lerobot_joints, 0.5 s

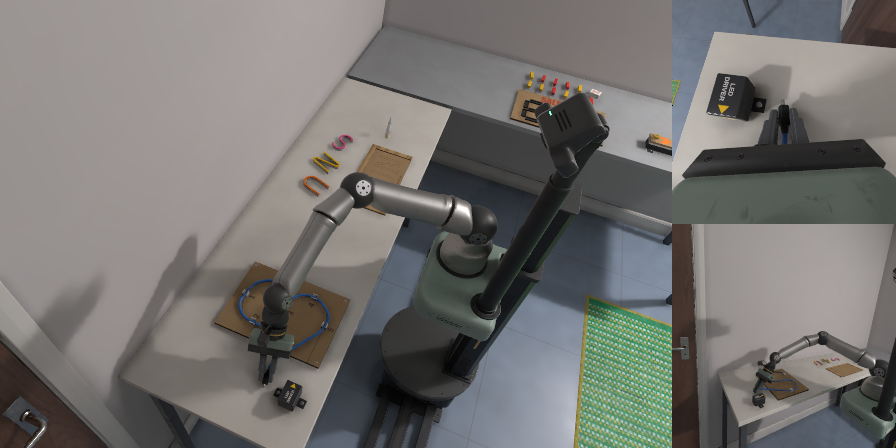R joints -17 70 58 78 -36 32 -38, 426 596 26, -14 60 -79, 97 23 0, 16. Torso joints 474. Base. Camera 138 1029 1276, 20 -61 -76, -92 -39 7
{"j1.pos": -16.6, "j2.pos": 70.0, "j3.pos": 58.0, "j4.pos": 77.9, "j5.pos": -36.5, "j6.pos": 31.7, "j7.pos": -38.4, "grip.pos": 14, "t1.pos": 473.8, "forward.pos": 0.0, "left.pos": 0.0, "turn_left.pos": 0.0}

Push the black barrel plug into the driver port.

{"j1.pos": -9.1, "j2.pos": 73.3, "j3.pos": 65.5, "j4.pos": 83.1, "j5.pos": -35.9, "j6.pos": 41.3, "j7.pos": -55.2, "grip.pos": 6, "t1.pos": 473.9, "forward.pos": 0.1, "left.pos": -0.1, "turn_left.pos": 0.0}
